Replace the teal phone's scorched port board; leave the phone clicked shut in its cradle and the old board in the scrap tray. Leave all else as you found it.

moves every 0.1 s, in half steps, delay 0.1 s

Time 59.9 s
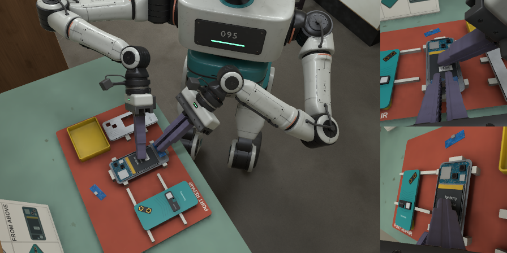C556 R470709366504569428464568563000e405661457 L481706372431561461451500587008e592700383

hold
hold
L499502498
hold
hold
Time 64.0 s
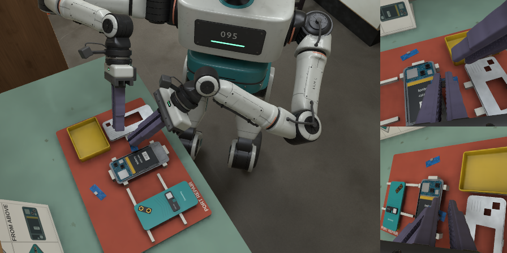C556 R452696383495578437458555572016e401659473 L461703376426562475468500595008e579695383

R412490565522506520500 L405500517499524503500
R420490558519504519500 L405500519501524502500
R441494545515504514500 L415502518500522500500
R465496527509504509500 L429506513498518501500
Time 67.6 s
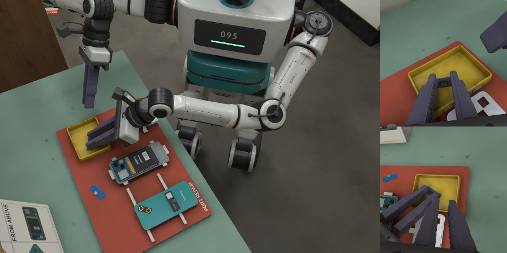C556 R431694399478585452454534582016e400663485 L431713382421561496495500600024e556693392

L500494500
L500488500
L498478501
R499500498 L500472500
R501502491504498499500 L502470499
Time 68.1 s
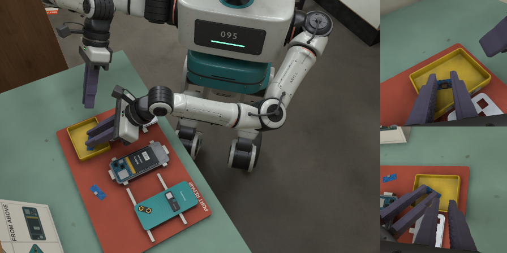C556 R431694399478585452454534582016e400663485 L431710382421561496495500600024e555692391

R505504477508494497500 L507472496500498500500
R509508457512490498500e504474456 L525472479500494500500
R513512439516488497500e510464435 L546472461500490500500
R518514422520486496500e516462417 L566482446500486500500
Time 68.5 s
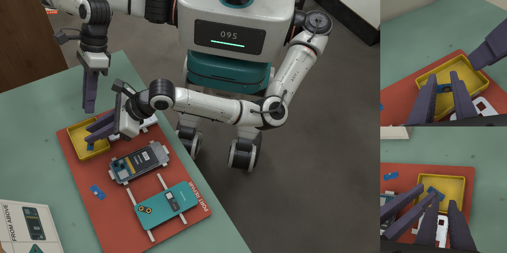C556 R432695394481588456451530582016e401660479 L433704380421561494492500600024e557689390

R518516416523484494500 L576496439500482500500
R519516411525482494500 L580502435501482502500
R519516411523482494500 L582502435500482500500
R519516411523482494500 L582500435500482500500
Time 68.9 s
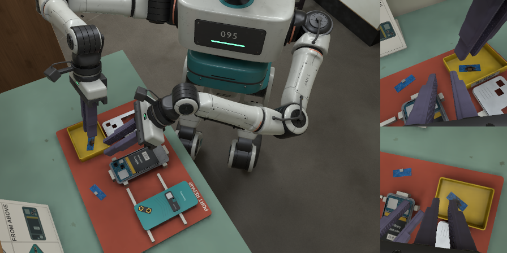C556 R436698376490595471442518580016e406652458 L449701367422561484480500598024e571691384

R520514413523482494500 L580500437500482500540e562516490
R517512418521482495500 L577502440500484500540
R514512423518484496500 L570500445500484500540
R513520432516486497500 L572500444500484500540
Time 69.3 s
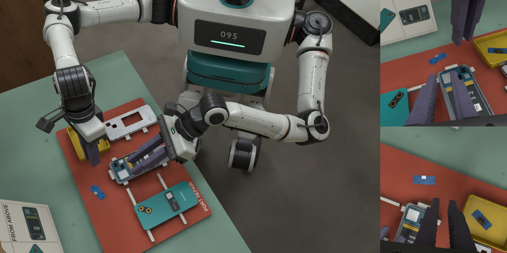C556 R440701357497599489432506573016e420650435 L467701353425560474467500594024e585694382

R512530441514488497500 L577502440500484500534
R508534460510492499500 L575508441500484500500
R503530482 L567514448500484500500
R499520496 L547520463500490500500
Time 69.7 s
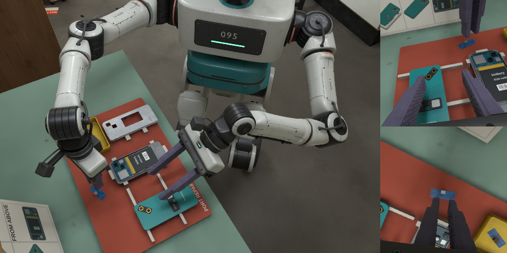C556 R443707345500600500426500568016e438653419 L484702341428560465456500590064e597695381

L521524482500496500500
L505520496
L502510499
hold
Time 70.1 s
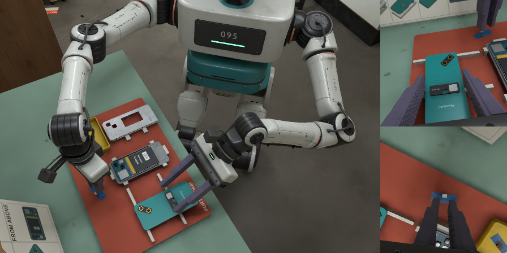C556 R443710344500600500426500567016e437654418 L490707336430560461452499587066e603698383

hold
R498502501
R495506497
R494514494
R493516492
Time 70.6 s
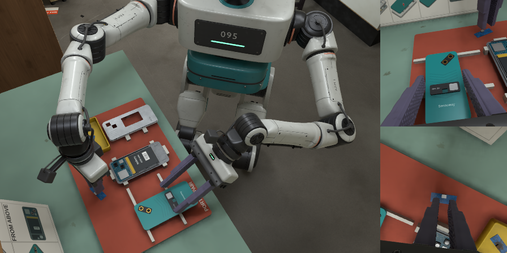C556 R442710344500600500426500567016e437655418 L490707336430560461451500587066e603698383

R493516492
R496516493499500498500
R497518497
R500514500500500500500
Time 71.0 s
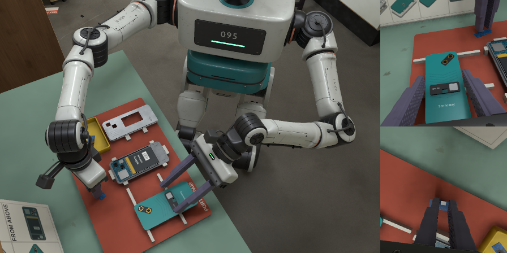C556 R441714343500600500426500567016e439657417 L490707336430560461451500587066e603698383

R500510500
R500506500
hold
hold
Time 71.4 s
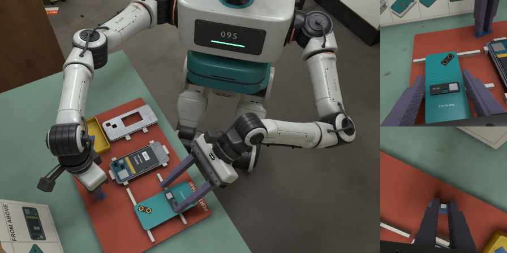C556 R441716343500600500426500567016e438658417 L490707336430560461452500587066e603698383

R500500500500500500484
hold
hold
hold
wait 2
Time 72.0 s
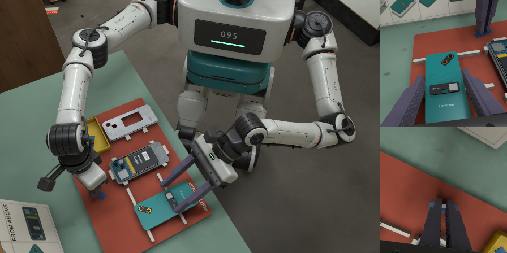C556 R441716343500600500426500567008e438658417 L490707336430560461452500587066e603698383

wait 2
R500496500
R500490500
R500482500
R501476502
R501474502500498500500
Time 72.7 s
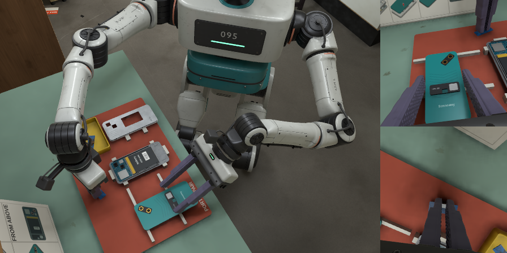C556 R441714343500600500426500567007e439657417 L490707336430560461452500587066e603698383

R505472503500490500500
R519470513500464500500
R535472524500436500500
R542484532500418500500
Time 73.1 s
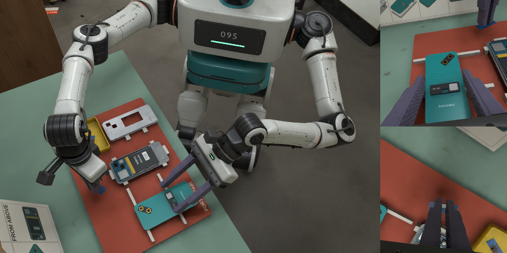C556 R443708344500600500418500558007e439654418 L490707336430560461452500587066e603698383

R548494537502410499500
R550500536502408499500e477494520
R550500536502408499500
R548500537502408499500
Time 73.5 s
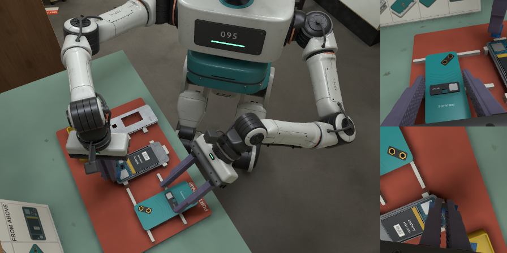C556 R453706351499600500400499495007e433652422 L490707336430560461452500587066e603698383

R548500537501406497500
R547500535501406497500
R549500534500408500500
R547502535500408500500
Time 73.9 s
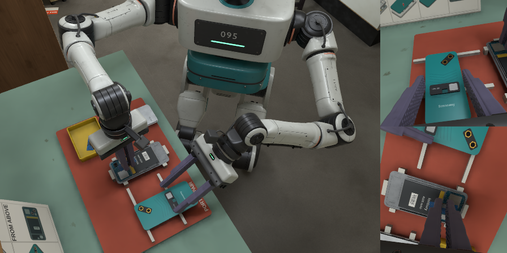C556 R464705359500600499428500431007e429652425 L490707336430560461452500587066e603698383

R547502533502406499500
R547500533502406499500
R547500533502408499500e505498496
R542504532502414499500
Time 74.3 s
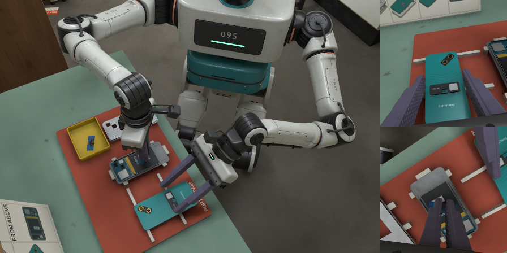C556 R474706367500600499491499400007e429654425 L490707336430560461452500587066e603698383

R539508529500424500500
R527516518500448500500
R514520510502472499500
R506516504502488499500
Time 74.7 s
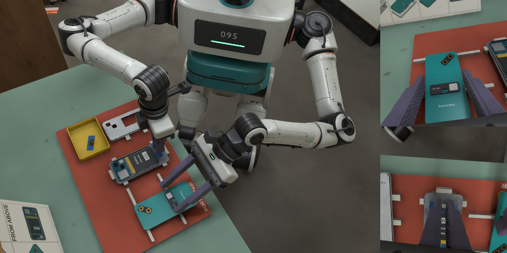C556 R482707373500600499544499410007e429655424 L490707336430560461452500587066e603698383

hold
hold
hold
R500504500 L499512498499498498500
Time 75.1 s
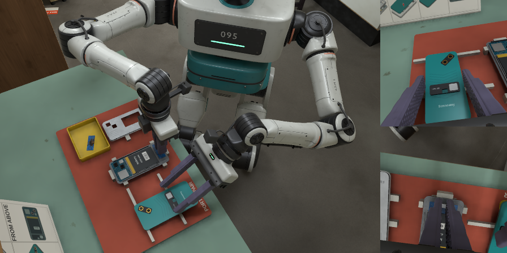C556 R483709373500600500549500413007e429656424 L490707336430560461452500587066e603698383

R502508499 L499524498
R502510499 L499522498
R502510499 L501512497
R500508500 L500506500
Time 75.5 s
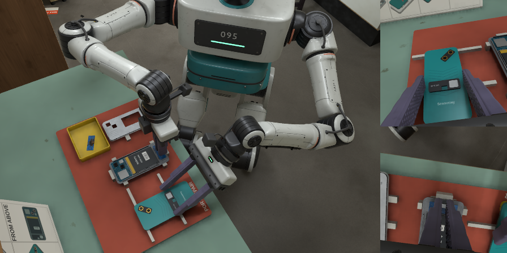C556 R483711373500600500549500413007e429656424 L490710336431560461451500587066e603699383

R500506500
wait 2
R500508500 L499500498
R500512500 L499498498500500500460
R500514500 L500498500500500500460
